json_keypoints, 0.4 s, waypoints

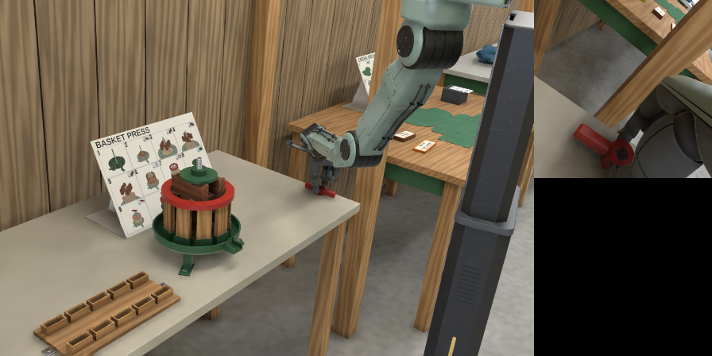R 442 -539 24, 0 0 -100, -23 -97 0, 15, tips 19 31 149, 20 78 150, 8 53 78, -14 50 70. Base. Camera -120 1359 930, 34 -84 -41, -91 -41 8
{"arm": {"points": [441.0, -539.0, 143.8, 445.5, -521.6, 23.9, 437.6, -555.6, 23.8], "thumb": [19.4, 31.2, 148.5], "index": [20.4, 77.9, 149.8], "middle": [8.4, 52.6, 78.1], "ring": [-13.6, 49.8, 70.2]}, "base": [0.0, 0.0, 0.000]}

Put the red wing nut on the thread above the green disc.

{"arm": {"points": [441.0, -539.2, 151.7, 443.9, -528.9, 31.7, 439.3, -548.6, 31.6], "thumb": [21.6, 58.1, 139.9], "index": [24.8, 50.9, 139.9], "middle": [8.4, 53.5, 76.5], "ring": [-13.6, 50.6, 68.2]}, "base": [-0.1, 0.0, 0.000]}
